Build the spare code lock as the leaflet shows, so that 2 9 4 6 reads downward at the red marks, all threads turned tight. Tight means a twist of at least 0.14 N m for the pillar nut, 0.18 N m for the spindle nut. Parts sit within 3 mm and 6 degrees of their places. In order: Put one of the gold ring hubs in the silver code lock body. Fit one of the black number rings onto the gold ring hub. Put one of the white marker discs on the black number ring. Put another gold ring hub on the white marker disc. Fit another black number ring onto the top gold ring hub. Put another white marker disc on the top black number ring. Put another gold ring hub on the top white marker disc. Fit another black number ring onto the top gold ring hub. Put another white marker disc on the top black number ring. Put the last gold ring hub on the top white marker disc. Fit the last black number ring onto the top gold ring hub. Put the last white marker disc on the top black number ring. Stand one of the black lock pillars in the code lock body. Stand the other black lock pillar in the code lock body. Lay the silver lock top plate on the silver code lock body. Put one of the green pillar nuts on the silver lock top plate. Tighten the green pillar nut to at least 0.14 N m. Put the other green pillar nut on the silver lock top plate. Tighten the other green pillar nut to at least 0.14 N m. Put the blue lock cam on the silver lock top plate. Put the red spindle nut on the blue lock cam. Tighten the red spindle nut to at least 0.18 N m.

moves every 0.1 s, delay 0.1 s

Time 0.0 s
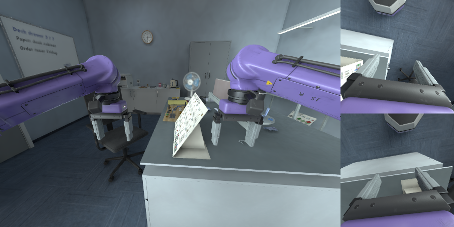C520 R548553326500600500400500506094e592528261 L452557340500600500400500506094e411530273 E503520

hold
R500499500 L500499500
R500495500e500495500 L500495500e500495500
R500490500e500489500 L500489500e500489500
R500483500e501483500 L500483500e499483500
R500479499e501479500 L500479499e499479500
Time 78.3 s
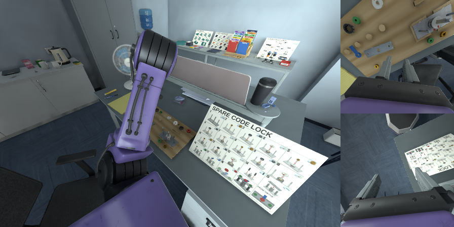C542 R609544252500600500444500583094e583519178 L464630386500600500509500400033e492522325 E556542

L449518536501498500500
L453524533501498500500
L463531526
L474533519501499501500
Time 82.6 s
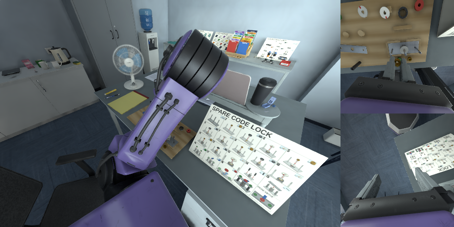C542 R609545252500600500444500583094e583519177 L494627364500600501550501413017e511520302 E556542

L512500491499498500500
hold
hold
hold
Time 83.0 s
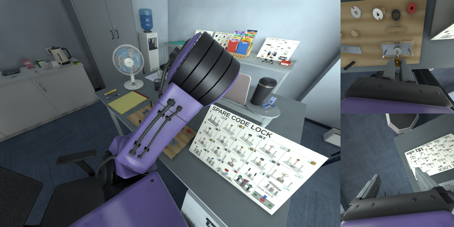C542 R609545252500600500444500583094e583519177 L498627361500600500552500415017e513520297 E556542

hold
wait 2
L500514500500502500500
L500526500500504500500
L500530500
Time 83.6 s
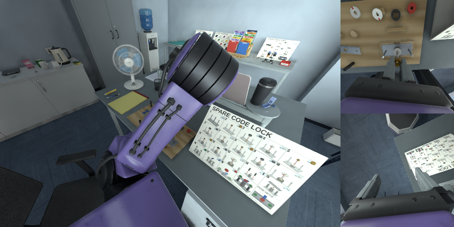C542 R609545252500600500444500583094e583519178 L498632361500600500550500413017e514521300 E556542

L500522500
L499513500
L500508499
hold
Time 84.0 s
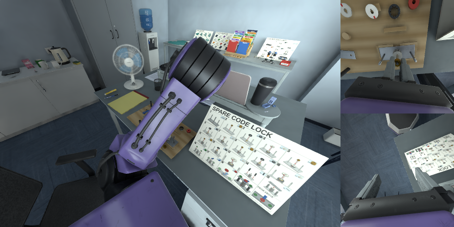C542 R609545252500600500444500583094e583519177 L498638361500600500549500413017e514523304 E556542

hold
hold
hold
L500507500
L500515500
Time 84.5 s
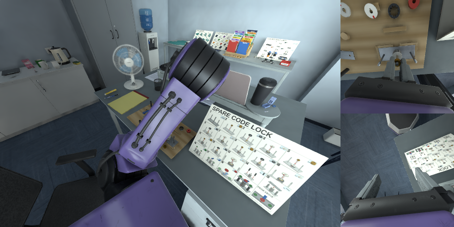C542 R609545252500600500444500583094e583519177 L498638361500600500549500413017e514523305 E556542

L500520500
L500518500
L500513500
L500508500
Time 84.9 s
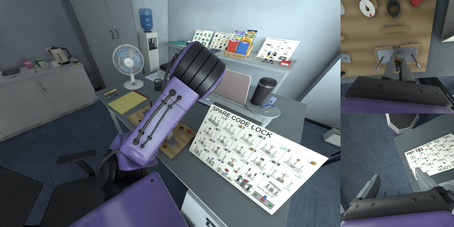C542 R609545252500600500444500583094e583519177 L498644361500600500549500413017e514525309 E556542

hold
L500501500500500500510
L500500500500500500509
hold
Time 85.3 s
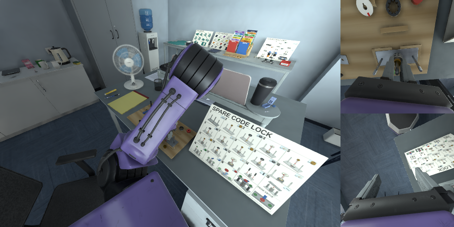C542 R609545252500600500444500583094e583519177 L498646361500600500549500413028e514526311 E556542

hold
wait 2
L500484500
L502470503500502500512e501490478
L516471516500513500500e503496486
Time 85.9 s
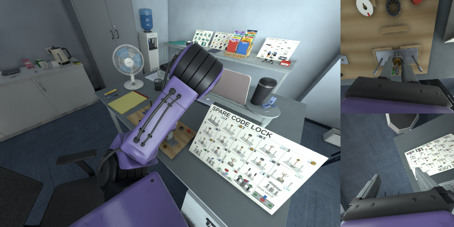C542 R609545252500600500444500583094e583519177 L498645361500600500549500413026e514525310 E556542

L532486530500525500500e506507504
L544501542500532500500e507516521
L545510544500534500500e507521527
L539516538500531500500e506523528
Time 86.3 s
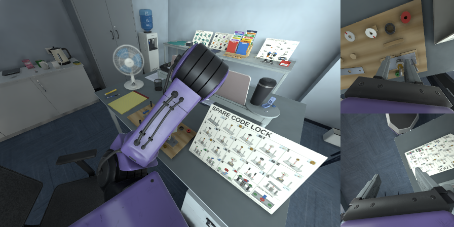C542 R609544252500600500444500583094e583520178 L508638370500600500526500403038e516526309 E556542

L530520528500527499500e505523525
L519521517500520499500e503519520
L510520509501515499500
L504514504
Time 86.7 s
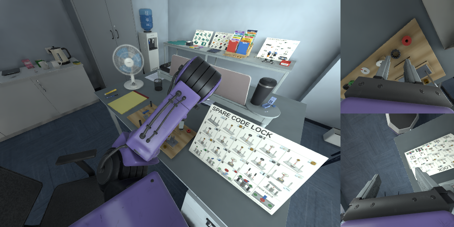C542 R609545252500600500444500583094e583519177 L520646382500600499489499401038e518536319 E556542

hold
L500501500500501500500
hold
hold
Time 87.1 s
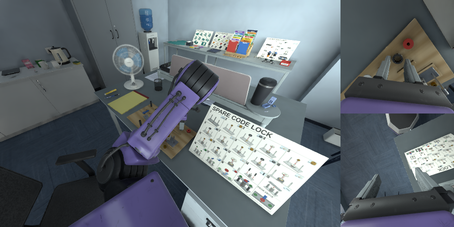C542 R609545252500600500444500583094e583519177 L521648382500600500484500401038e518537320 E556542

L500500500
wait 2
L500509499
L499518499
L499519500
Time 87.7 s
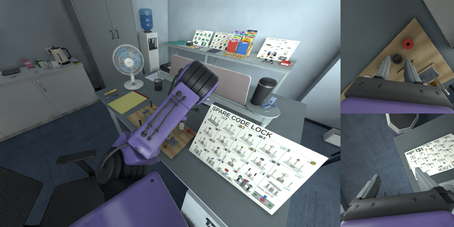C542 R609545252500600500444500583094e583519178 L521650382500600500484500401038e518537321 E556542

L500512501
hold
hold
hold
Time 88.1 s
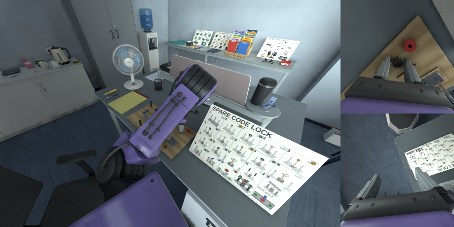C542 R609545252500600500444500583094e583519177 L520654382500600500484500401038e518540323 E556542

L500499500500500500462
L500500500
hold
hold
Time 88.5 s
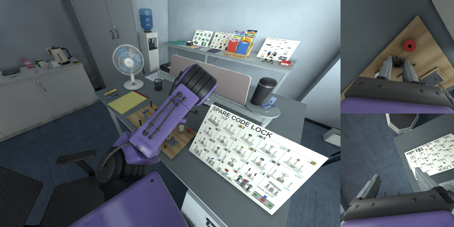C542 R609545252500600500444500583094e583519177 L520654382500600500484500401030e518540323 E556542

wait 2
L500491500
L500482500500503500500
L499475500500517500500
L498475498500533500500
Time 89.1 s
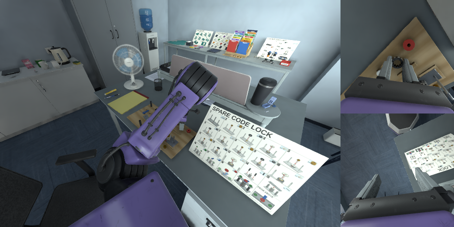C542 R609545252500600500444500583094e583519177 L521650382500600500481500402030e518538321 E556542

L496475497500544500500
L495476495500548500500
L492477493500548500500
L490479490499548500500e480479493
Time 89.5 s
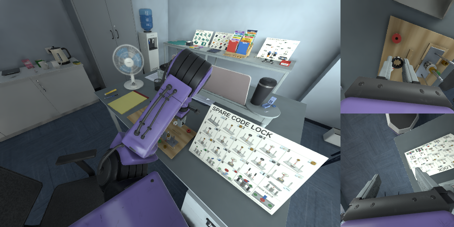C542 R609545252500600500444500583094e583519177 L519641381500600501433501426030e512530320 E556542

L488481489499548500500
L487483488500548501500
L485485486500548501500
L484487484500549500500
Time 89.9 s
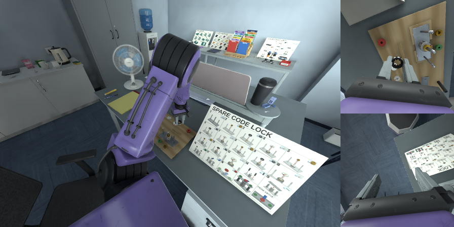C542 R609545252500600500444500583094e583519177 L514634376500600501401500486030e502521316 E556542

L484490483499549500500
L483492483500548500500
L482493484500548501500
L482495483500548501500
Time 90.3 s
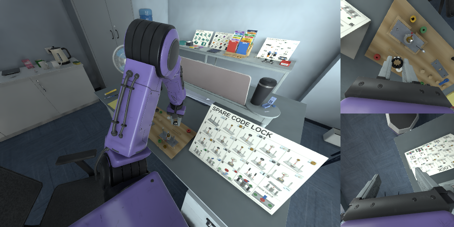C542 R609545252500600500444500583094e583519177 L509631371501600500408501539030e492516315 E556542

L482496483500548501500
L482497483500547500500
L484498485500542500500
L486499487500536500500e483496494
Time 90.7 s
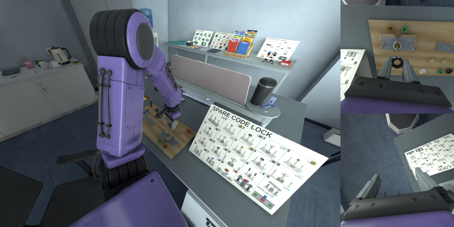C542 R609545252500600500444500583094e583519177 L502629365501600500447500585030e480512314 E556542

L490500490500528501500e497496492
L493500492500520501500e503497492
L496499495500511501500e502498496
Le501499498
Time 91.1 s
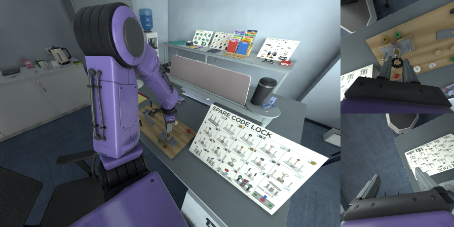C542 R609545252500600500444500583094e583519177 L498629361500600500478500598030e475510311 E556542

L499500500
hold
hold
hold
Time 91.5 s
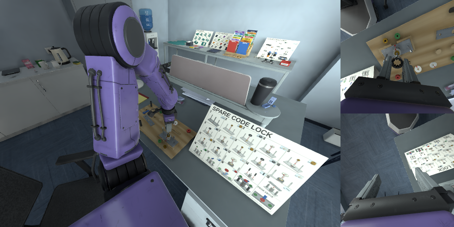C542 R609545252500600500444500583094e584519177 L498629361500600500480500598030e476510311 E556542

hold
hold
L500511500500501500500
L500522500500502500500
L500531500
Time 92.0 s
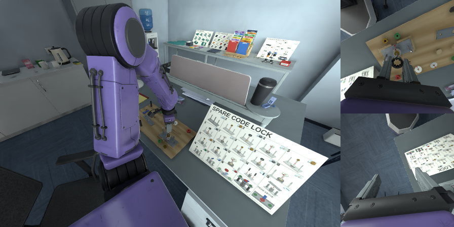C542 R609545252500600500444500583094e584519178 L498631361500600500481500598030e476511312 E556542

L500531500
L500526500
L500519499
L500512499
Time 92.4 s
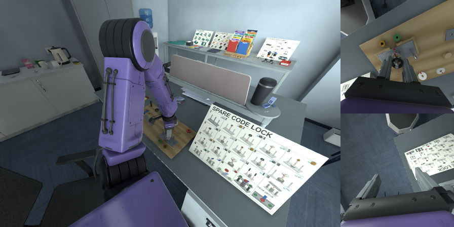C542 R609545252500600500444500583094e583519177 L498643361500600500482500598030e480516321 E556542

L500508499
L500504500
hold
hold
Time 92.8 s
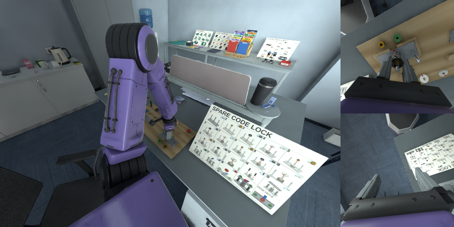C542 R609545252500600500444500583094e583519177 L498645361500600500482500598030e481517322 E556542

hold
L500501500
L500503500
L500505500
L500505500
hold
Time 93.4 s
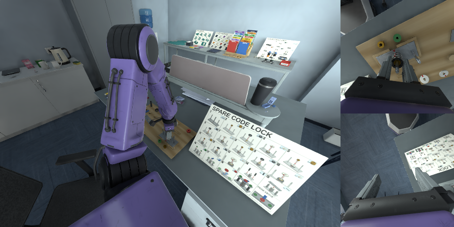C542 R609545252500600500444500583094e583519177 L498646361500600500482500598030e481518323 E556542

L500501499500501500510
L500500499500501500509
hold
hold
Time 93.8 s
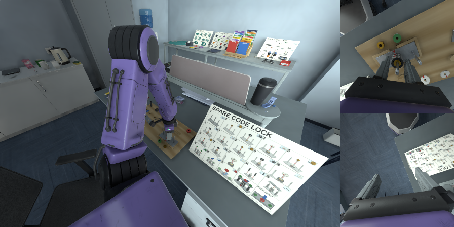C542 R609545252500600500444500583094e583519177 L498646361500600500483500598039e481518324 E556542

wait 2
L500476500
L500454503500499500507
L500447514500497500500
L500458528500495500500
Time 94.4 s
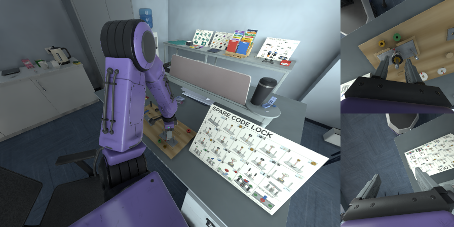C542 R609545252500600500444500583094e583519177 L498639361500600500482500598046e479514318 E556542

L501476543499494500500
L501491554499494500500
L501502557499494500500
L501506557500494500500
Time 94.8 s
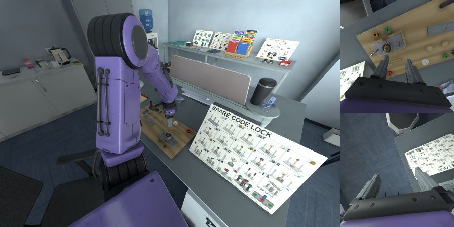C542 R609545252500600500444500583094e583519177 L499628374500600500476500597046e476514319 E556542

L502510555501494500500
L502516554501493500500
L501525550501493500500
L501533544501494500500
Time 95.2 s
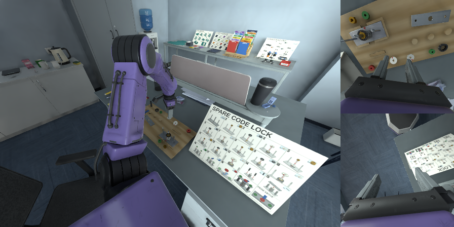C542 R609545252500600500444500583094e583520177 L499631395500600499468501595046e479525333 E556542

L501536533501495500500
L501535521501495499500
L501529511502496499500
L500523504502497499500
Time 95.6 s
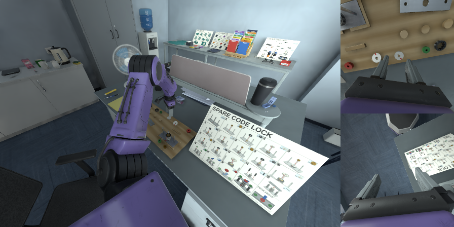C542 R609545252500600500444500583094e583519177 L499644408500600499462501592046e482539343 E556542

L500513501
hold
L501501500500500500500
hold
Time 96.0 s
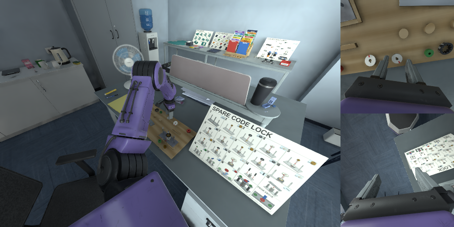C542 R609545252500600500444500583094e583519177 L499650409500600500459500591046e482543345 E556542

hold
L500505500
L500510500
L500512500
